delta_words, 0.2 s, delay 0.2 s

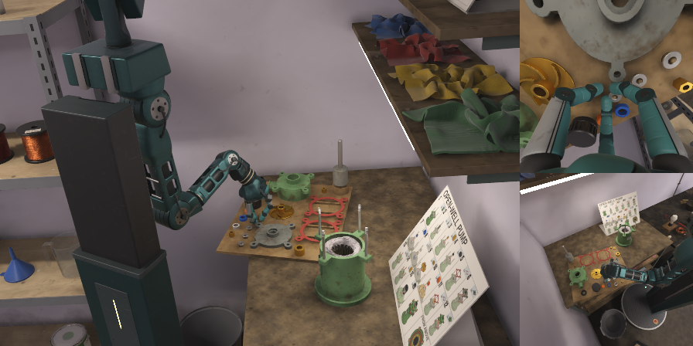R -93 1014 1567, 2 100 2, -100 2 -8, 13, tips 0 -14 152, 13 7 153, -13 8 153. Base. Camera 1041, -4 47 88, 100 8 0

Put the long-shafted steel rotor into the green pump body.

R right 3 up 6 away 1 tipnear 1 tipleft 1 close 13t500500500i497498500m508495496 B500500501
